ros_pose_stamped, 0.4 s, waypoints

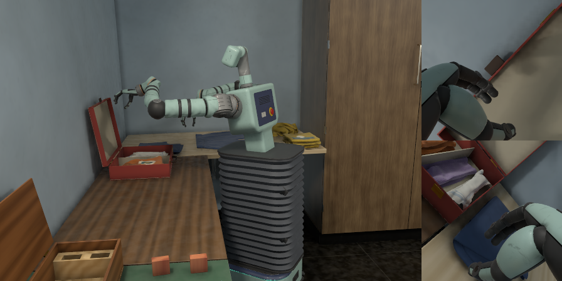R 504 -89 183, -1 1 -100, 78 63 0, 36, tips 13 15 105, 17 64 106, 3 64 105. L 639 342 363, 44 30 -85, -70 -48 -53, 40, tips 13 -13 104, 17 -65 105, 4 -66 105. Base. Camera -837 1815 625, 51 -83 -23, -85 -52 -3
right_pose: {position: {x: 0.5036, y: -0.0891, z: 0.1830}, orientation: {x: -0.430, y: -0.903, z: -0.001, w: 0.007}}
right_gripper: {position: 0.0364}
right_thumb: {thumb_x: 0.0128, thumb_y: 0.0148, thumb_z: 0.1047}
right_index: {index_x: 0.0174, index_y: 0.0638, index_z: 0.1057}
right_middle: {middle_x: 0.0035, middle_y: 0.0637, middle_z: 0.1052}
left_pose: {position: {x: 0.6389, y: 0.3417, z: 0.3626}, orientation: {x: -0.851, y: 0.448, z: -0.128, w: 0.243}}
left_gripper: {position: 0.0399}
left_thumb: {thumb_x: 0.0129, thumb_y: -0.0132, thumb_z: 0.1042}
left_index: {index_x: 0.0173, index_y: -0.0653, index_z: 0.1049}
left_middle: {middle_x: 0.0037, middle_y: -0.0661, middle_z: 0.1049}
base: {forward: 0.0000, left: 0.0000, turn_left: 0.000}

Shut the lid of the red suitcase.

right_gripper: {position: 0.0366}
right_thumb: {thumb_x: 0.0130, thumb_y: 0.0147, thumb_z: 0.1049}
right_index: {index_x: 0.0174, index_y: 0.0640, index_z: 0.1057}
right_middle: {middle_x: 0.0035, middle_y: 0.0642, middle_z: 0.1051}
left_pose: {position: {x: 0.6675, y: 0.3744, z: 0.3818}, orientation: {x: -0.839, y: 0.442, z: -0.148, w: 0.282}}
left_gripper: {position: 0.0404}
left_thumb: {thumb_x: 0.0130, thumb_y: -0.0125, thumb_z: 0.1041}
left_index: {index_x: 0.0173, index_y: -0.0659, index_z: 0.1048}
left_middle: {middle_x: 0.0037, middle_y: -0.0665, middle_z: 0.1048}
